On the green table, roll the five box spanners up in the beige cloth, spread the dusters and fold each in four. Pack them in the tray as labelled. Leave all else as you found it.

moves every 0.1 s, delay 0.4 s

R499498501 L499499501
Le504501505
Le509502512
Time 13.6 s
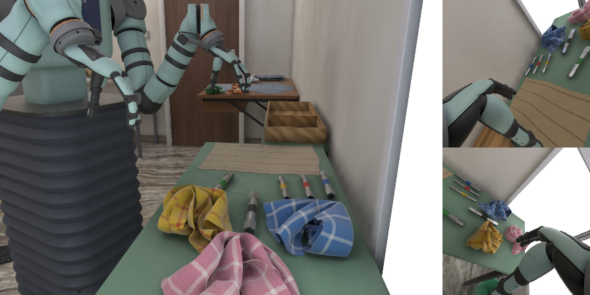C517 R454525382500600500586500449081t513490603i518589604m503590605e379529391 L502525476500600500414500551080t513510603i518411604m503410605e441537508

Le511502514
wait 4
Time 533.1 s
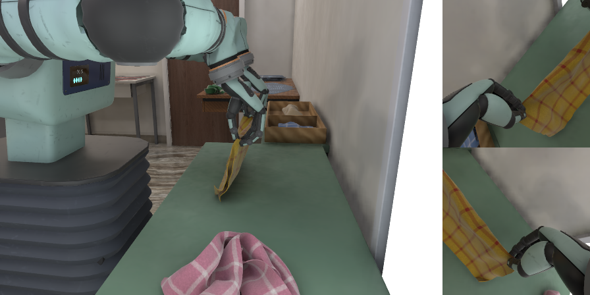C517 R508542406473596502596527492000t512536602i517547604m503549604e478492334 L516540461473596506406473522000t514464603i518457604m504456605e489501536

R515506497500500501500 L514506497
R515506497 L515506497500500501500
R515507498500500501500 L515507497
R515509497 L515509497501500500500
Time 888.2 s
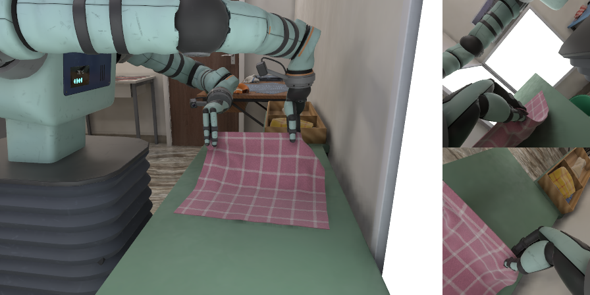C517 R538547429498588452518548586000t515533605i518546605m504540606e489490376 L490551435495588453509547588000t510466606i518458605m502459606e474521544

R502498498
hold
hold
hold
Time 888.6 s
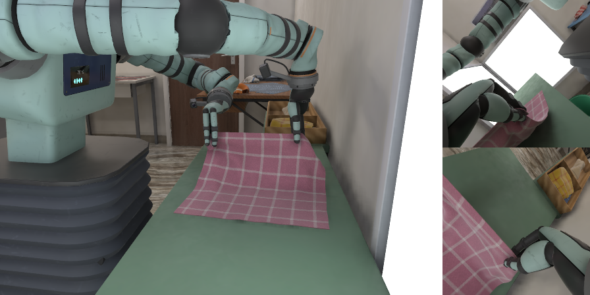C517 R540548428501588452517547587000t516533605i518546605m504539606e489491376 L491551435495588453509547588000t510466606i518458605m501459606e474521544

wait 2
R502499498501500499500
R504499498501499498500
R504499497501499497500
R504499498
R504498498500499498500
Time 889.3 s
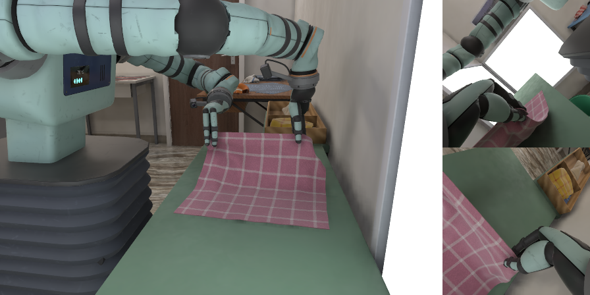C517 R541548428502588452517547587000t516533605i518546605m504540606e488491375 L491551435495588453509547588000t510466606i518458605m501459606e474521544

R505499497501499498500
R505499497501499498500
R504499497501499497500
R504499498501498497500
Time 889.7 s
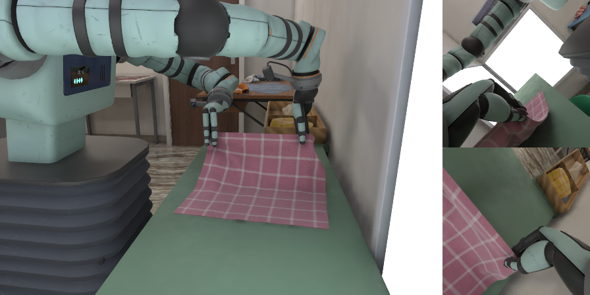C517 R543548428505588453517545588000t516533605i518546605m504539606e488491375 L491551435495588453509547588000t510466606i518459605m501459606e474521544

R504499498
R504499497501499498500t497502499
R504499497501499498500
hold
